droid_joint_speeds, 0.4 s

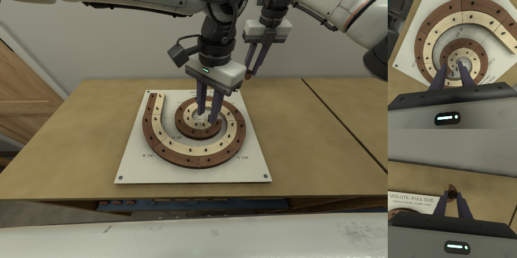R joints 102 22 -92 44 -87 94 -156, 647 -250 85, 11 -1 -99, -5 -100 0, 28. L joints 119 2 -105 84 -60 81 30, 415 -53 78, 1 0 -100, 72 69 1, 37. Torso joints 286. Base. Head -2 53. Camera 144 -3 367, 60 -2 -80, -4 -100 0

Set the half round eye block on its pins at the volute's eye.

[0.07, 0.02, -0.05, 0.37, 0.00, 0.14, 1.86, 0.87, 0.12, 0.37, -0.06, 0.30, 0.03, 0.00, -0.10, 0.58, -0.002, 0.000, 0.000, 0.000, 0.00, 0.00]
